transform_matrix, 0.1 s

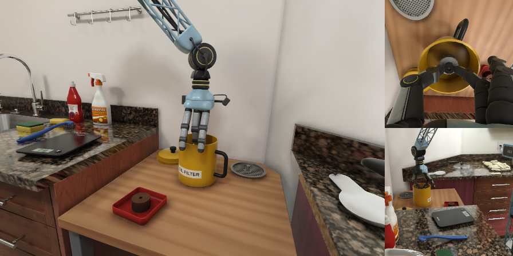R 552 -562 159, -4 1 -100, -96 27 4, 21, tips 0 -22 175, 30 97 176, 0 22 178, -30 95 177. Camera -112 -523 368, 97 -2 -25, -2 -100 3
matrix: -0.275 -0.961 -0.041 0.552 -0.961 0.275 0.006 -0.562 0.005 0.041 -0.999 0.159; gripper: 0.021; thumb: 0.000 -0.022 0.175; index: 0.030 0.097 0.176; middle: 0.000 0.022 0.178; ring: -0.030 0.095 0.177

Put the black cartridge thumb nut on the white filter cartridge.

matrix: -0.268 -0.963 -0.042 0.552 -0.964 0.268 0.006 -0.562 0.005 0.042 -0.999 0.159; gripper: 0.007; thumb: 0.000 -0.021 0.175; index: 0.030 0.096 0.176; middle: 0.000 0.019 0.178; ring: -0.030 0.095 0.176
